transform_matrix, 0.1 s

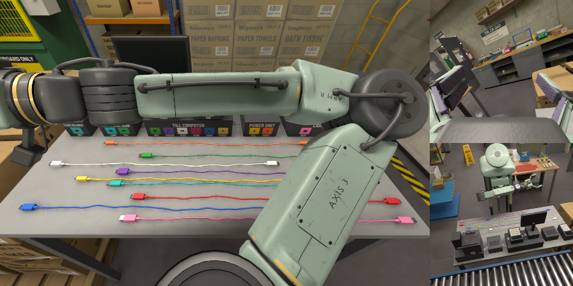R 404 374 385, -21 98 8, 89 22 -40, 120. Base. Head 0 45. Camera 238 0 495, 71 0 -71, 0 -100 0
matrix: 0.411 0.888 -0.205 0.404 0.013 0.220 0.976 0.374 0.911 -0.404 0.079 0.385; gripper: 0.120
base: 0.000 0.000 0.000
head: 0.000 0.785

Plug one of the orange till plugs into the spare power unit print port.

matrix: 0.820 0.572 -0.010 0.450 0.016 -0.005 1.000 0.362 0.572 -0.820 -0.013 0.364
